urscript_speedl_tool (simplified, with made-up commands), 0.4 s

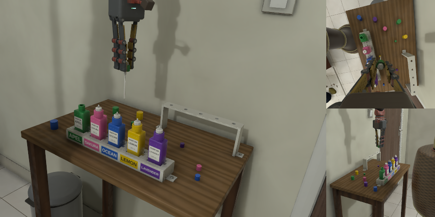R -94 174 758, 1 100 0, 65 0 76, 25. Base. Camera 433, 3 38 93, 100 -9 0

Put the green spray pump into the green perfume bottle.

speedl(in_tool([0.157, -0.128, 0.001, -0.01, 0.01, -2.02]), a=5)
rq_move(227)
set_base([0.000, 0.000, 0.000])
